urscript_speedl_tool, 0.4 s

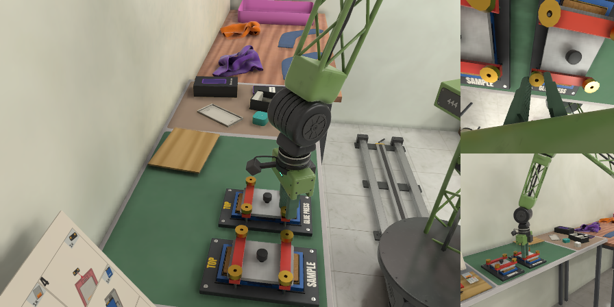R 128 600 641, 0 100 0, -28 0 96, 24. Base. Camera 1470, 0 57 82, 100 0 0

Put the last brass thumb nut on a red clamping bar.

speedl(in_tool([0.001, -0.003, 0.002, 0.00, -0.01, 1.51]), a=5)
rq_move(210)
set_base([0.000, 0.000, 0.000])
